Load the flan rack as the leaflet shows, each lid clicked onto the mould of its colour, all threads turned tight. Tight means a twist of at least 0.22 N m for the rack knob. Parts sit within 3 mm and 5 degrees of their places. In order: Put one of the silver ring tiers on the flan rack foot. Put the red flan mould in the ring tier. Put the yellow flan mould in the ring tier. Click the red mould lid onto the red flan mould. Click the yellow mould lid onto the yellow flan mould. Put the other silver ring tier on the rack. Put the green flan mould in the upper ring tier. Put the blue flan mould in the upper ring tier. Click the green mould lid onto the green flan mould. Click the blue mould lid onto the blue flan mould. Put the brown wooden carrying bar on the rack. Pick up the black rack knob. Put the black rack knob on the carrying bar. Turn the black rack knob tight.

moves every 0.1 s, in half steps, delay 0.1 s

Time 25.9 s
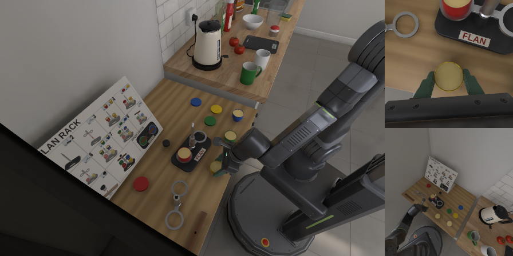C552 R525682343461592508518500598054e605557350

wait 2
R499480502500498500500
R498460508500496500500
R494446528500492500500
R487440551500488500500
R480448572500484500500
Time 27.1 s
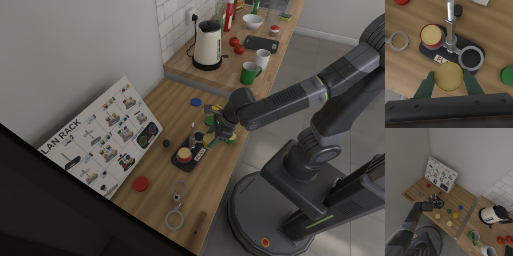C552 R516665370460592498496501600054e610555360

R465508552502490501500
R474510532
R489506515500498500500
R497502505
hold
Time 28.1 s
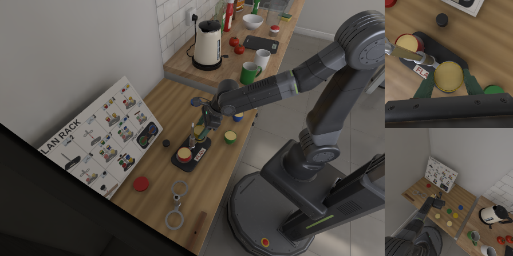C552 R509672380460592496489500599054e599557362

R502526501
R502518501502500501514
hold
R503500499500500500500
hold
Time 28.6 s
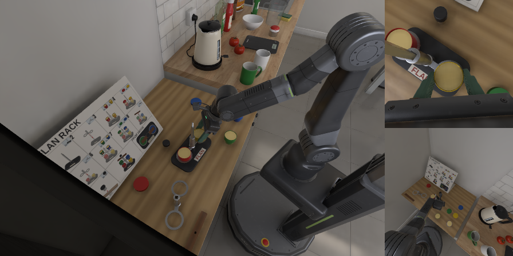C552 R509676380460592496489500599068e596558362

hold
hold
R508480502
R519460498500500500513
R530446474
R534446445499502502500
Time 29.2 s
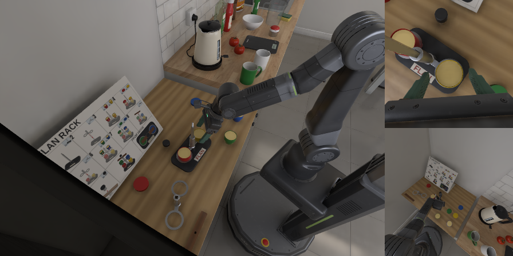C552 R511670379460592496490500599081e605556361

R525460419
R507478404499504502500
R485494400499504502500
R465502404498502504500
R442506416498502504500
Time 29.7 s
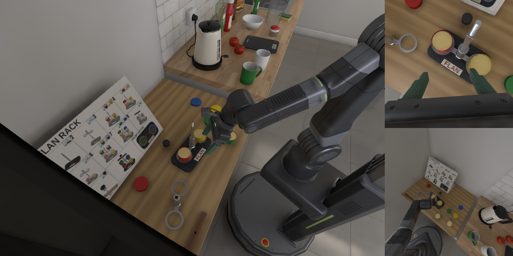C552 R512663355458591497493499600081e610555356

R425508430498504504500
R411512445498504504500
R403512457498504504500
R401512467500504504500
R400516473500504504500
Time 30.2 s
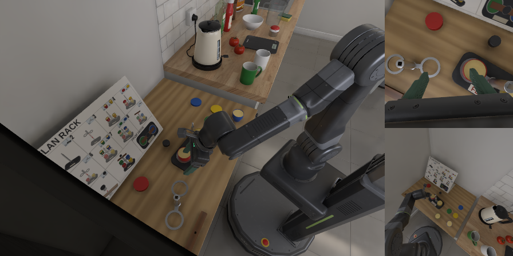C552 R489666339456590499497500600081e588562347

R398520477498502504500
R400524478498502504500
R410530480500502504500
R423536480500502504500
R444532483
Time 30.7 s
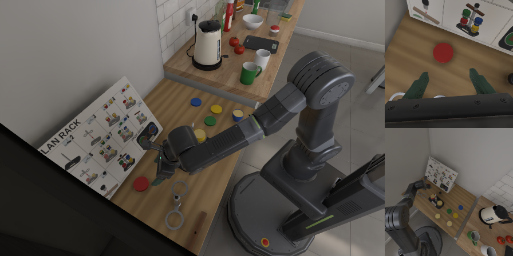C552 R463673332453588500499499600081e566574341

R465526486499502502500
R485514493
hold
R502498501
hold
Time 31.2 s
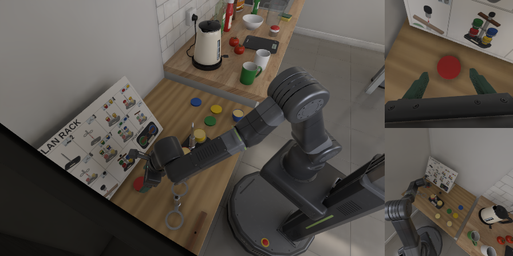C552 R456678330453588500500500600081e562578339

R500500500
R496510500
R490522502
R486530502
R484532501
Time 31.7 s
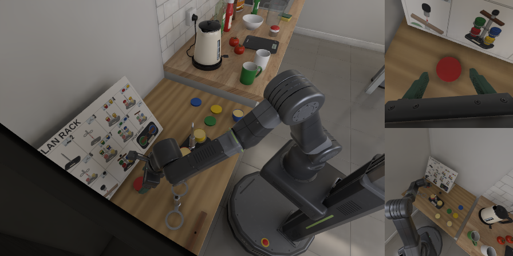C552 R453682330453588500500500600081e558581338

R487528500
R488520501500500500460
R493512501500500500460
R498504499499500502460
hold
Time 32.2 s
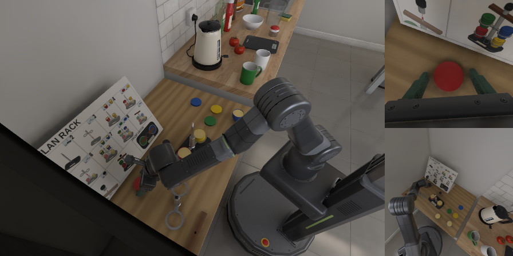C552 R450688330453588500500500600079e554585337

R502498501500500500460
R502500501500500500460
R502500501500500500490
R502498501500500500490
R502498501500500500490
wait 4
R504478502500504500500
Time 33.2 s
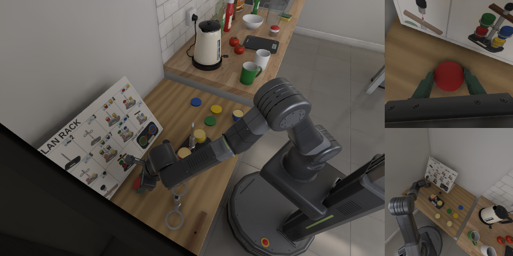C552 R450688330452588500500500600059e554585337

R506458505500510500500
R516444512500520500500
R528442520500530500500
R535448525500536500500
R538458527502538501500
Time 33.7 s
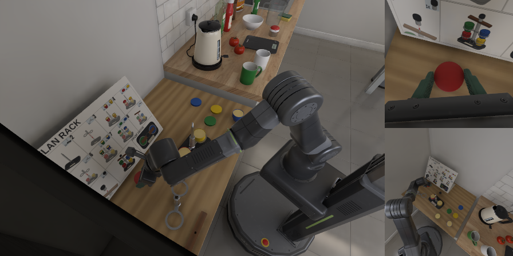C552 R455676333453588509519500598059e562578339

R540464527502536501500
R541468530500536500500
R541472530500538500500
R542476528500538500500
R544480529500536500500
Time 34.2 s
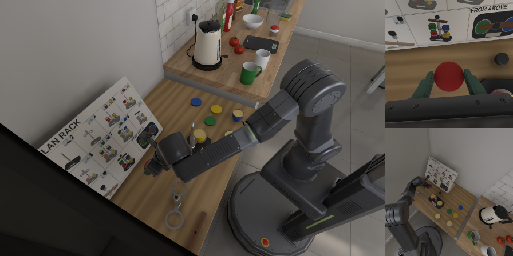C552 R465667341459588525552500585059e570572340

R546482530501536498500
R548486529501538498500
R550490530500538500500
R551492533500536500500
R553496533500536500500
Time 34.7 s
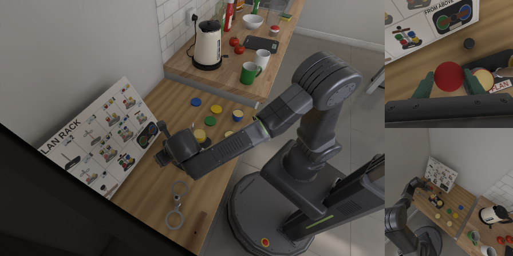C552 R478663349470588538579500561059e576568342

R555506534500536500500
R556510532500532500500
R545514526501524498500
R534514518501518498500
R518510508500510500500
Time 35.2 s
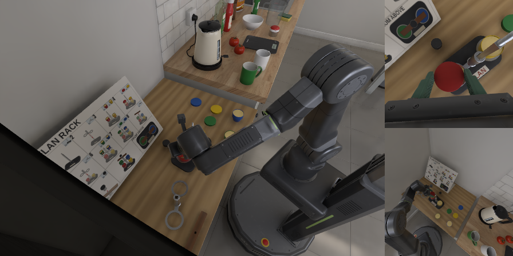C552 R492666356483588545593500536059e579566343

R507502503
hold
hold
R502510501
R502520501
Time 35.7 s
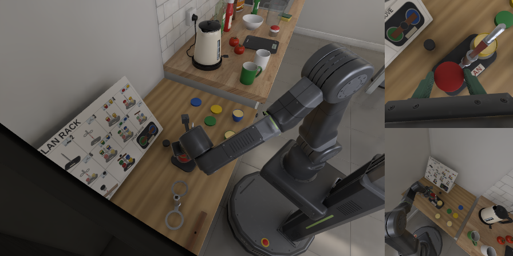C552 R493667357484588545594500534059e579566343

R502522501
R502518501
R502514501
R502512501
R502512501
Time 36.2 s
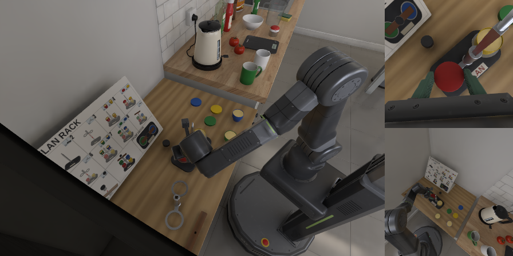C552 R493673357484588545594500534059e576568342

R502512501
R502512501
hold
R502510501
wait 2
R502502501
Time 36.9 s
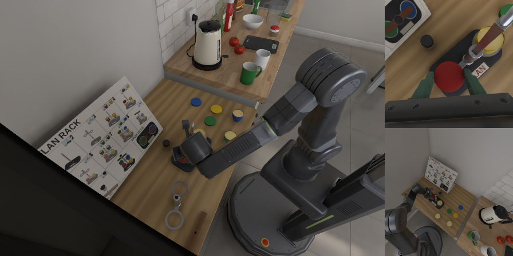C552 R493673357483587546594500534059e576568342

R502496501498500499514
hold
hold
hold
hold
hold
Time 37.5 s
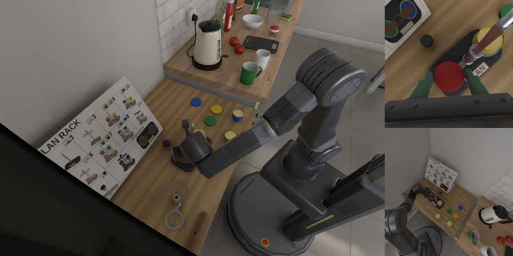C552 R493673357484588545594500534073e576568342

hold
hold
R506478492
R514458484500500500509
R540446490498498499500
R566444504498496499500
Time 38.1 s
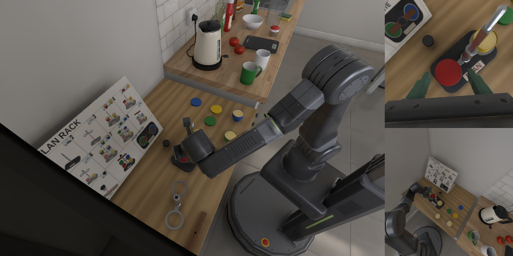C552 R497665355484588545594500534073e583565343

R582456527498494499500
R587476549498494499500
R583492569498494499500
R572500582499492497500
R557508591499492497500
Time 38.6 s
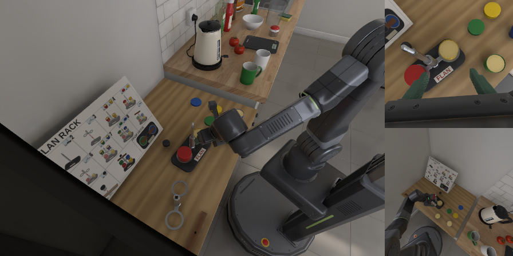C552 R519659369481589542591500541082e606556354

R545512598498494499500
R534516602498494499500
R524518604498492499500
R517522605499492497500
R513526605499492497500
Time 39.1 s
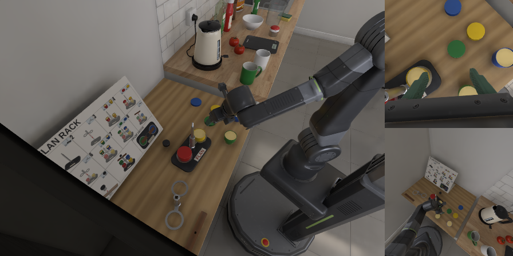C552 R528664397479590538588500547082e611555360

R511532604498494499500
R515534602498494499500
R518538594500494500500
R521540583500496500500
R522534561
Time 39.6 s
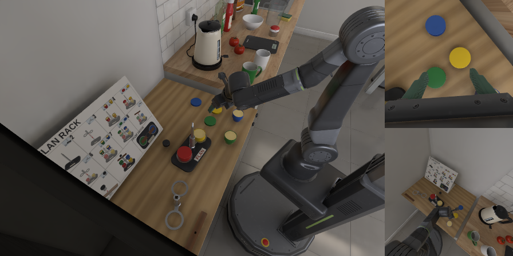C552 R533674423478591535585500553082e602557369

R519524540500498500500
R511514518
R504504506
hold
hold
hold
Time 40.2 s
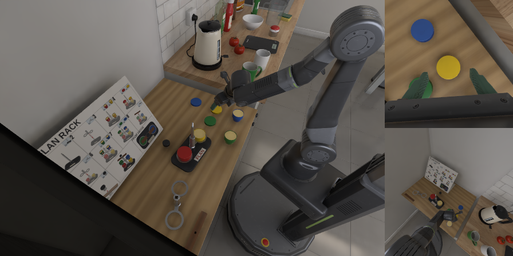C552 R536678429478591535585500553082e600558372

hold
R499500497
hold
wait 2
R497510505
R495524511
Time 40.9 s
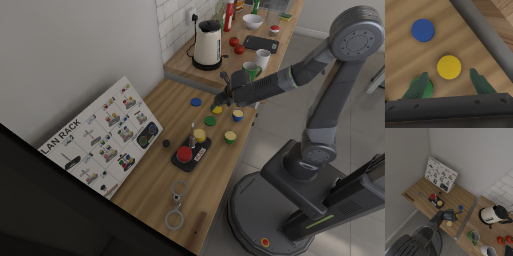C552 R535679429478591535585500553082e598558372

R492532512
R492534512
R493528510
R496522509502500501460
R497512505502500501460
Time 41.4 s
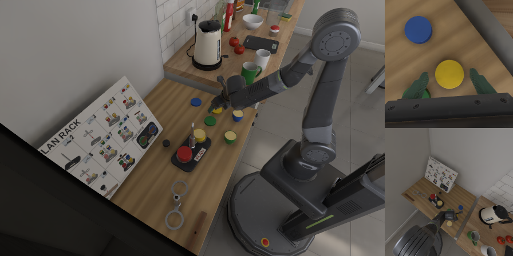C552 R533687432478591535585500553082e590562377

R499506502500500500460
hold
R502500501500500500460
R502498501500500500490
R500498500500500500490
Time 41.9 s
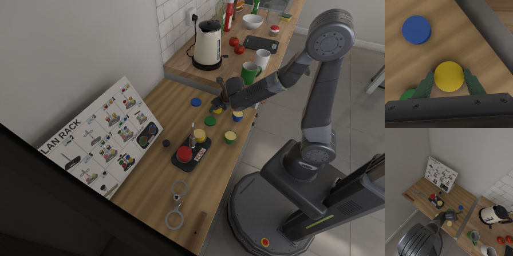C552 R533688433478591535585500553059e589562378

R501498498500500500490
R503500499
hold
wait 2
R501480498500496500500
R498458495500492500500
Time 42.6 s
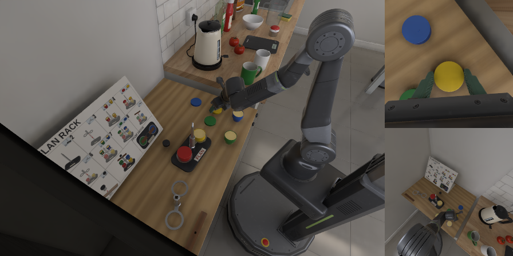C552 R533687433478591535584500554059e590561377

R491444481500482500500
R486440465500472500500
R480444453500468500500
R478456448500466500500
R475466449500466500500
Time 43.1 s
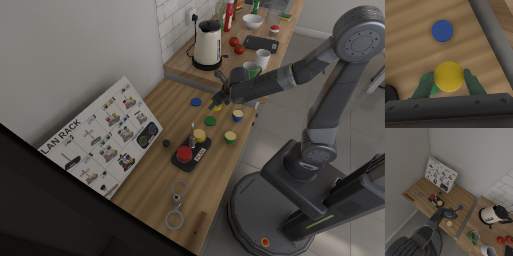C552 R528672423469591528567500574059e603557369

R477470450500466500500
R478474448500466500500
R476478447498466499500
R476480447498466499500
R477482445499466502500
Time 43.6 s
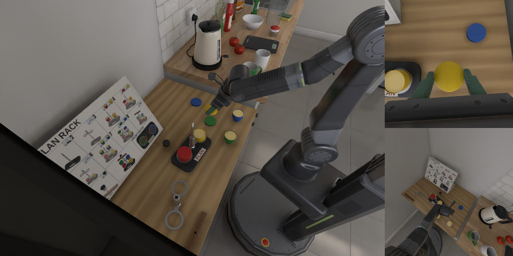C552 R521665408462591517540499592059e608556365

R478486443499466502500
R476488443498466499500
R473492439498464499500
R473498439500466500500
R473506439500468500500
